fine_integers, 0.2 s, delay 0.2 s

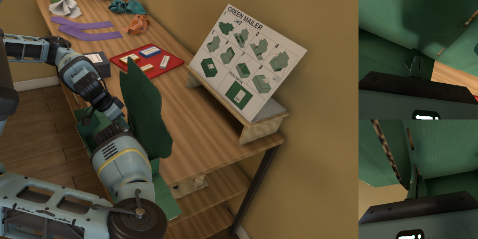R 479 -173 39, 47 2 -88, -6 100 0, 2. L 499 30 49, 52 -16 -84, -5 98 -21, 0. Base. Camera 226 -678 747, 44 62 -65, 86 -49 12
47887,-17323,3901,-763,26546,129,210,49923,3032,4938,-1407,25879,-2628,3,0,0,0

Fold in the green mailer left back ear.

47636,-17248,2924,-1001,26743,145,0,45836,8350,4995,-1690,26524,-4773,500,-4,12,2
